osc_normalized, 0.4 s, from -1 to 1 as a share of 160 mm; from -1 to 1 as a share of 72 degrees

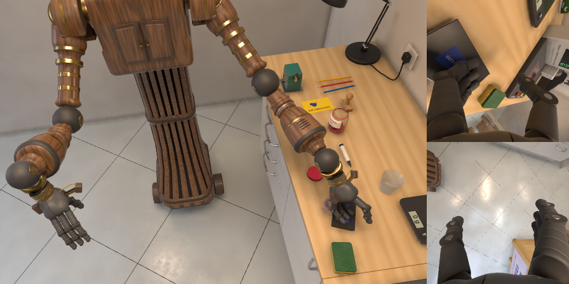R 692 -249 215, 18 31 -93, 95 19 25, 126, tips 0 -75 145, 23 74 147, 0 74 147, -23 74 147. L 740 624 61, 56 39 -73, 56 48 68, 67, tips 0 43 145, 23 -41 147, 0 -42 147, -23 -43 147. Camera 1206 167 1165, -62 2 -79, 12 99 -7

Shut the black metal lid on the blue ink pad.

[0.000, 0.000, 0.000, 0.000, 0.000, 0.000, -1.00, 0.000, 0.000, 0.000, 0.000, 0.000, 0.000, 0.000, 0.000, 0.000, 0.000, 0.000, 0.000, -0.001, -0.003, 0.213, 0.000, 0.000, 0.000, -0.08, 0.000, 0.000, 0.000, 0.000, 0.040, -0.003, 0.000, 0.034, -0.007, 0.000, 0.012, -0.006]
